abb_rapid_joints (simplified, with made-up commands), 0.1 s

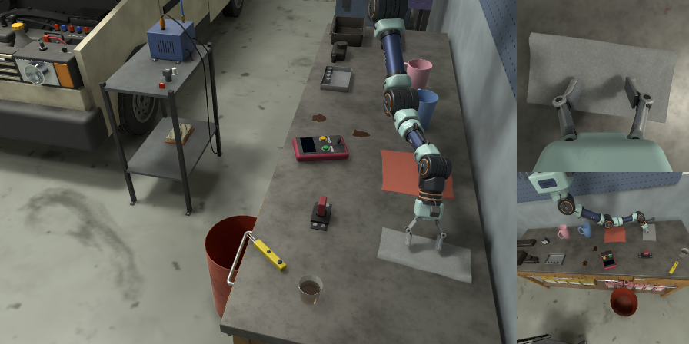R joints -20 43 46 -11 -58 -160, 666 208 903, 55 3 -83, 6 -100 0, 73. Torso joints 325. Base. Camera 1611 -39 1911, -74 -20 -64, -25 97 -1
MoveAbsJ [-20.3,43.4,46.5,-10.8,-58.1,-160.3], v10, fine, tool0;
g_MoveTo 73.0;
Set_torso [325.5];
Set_base [0.0,0.0,0.0];

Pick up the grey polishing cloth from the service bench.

MoveAbsJ [-20.3,43.6,45.4,-10.9,-57.2,-160.1], v50, fine, tool0;
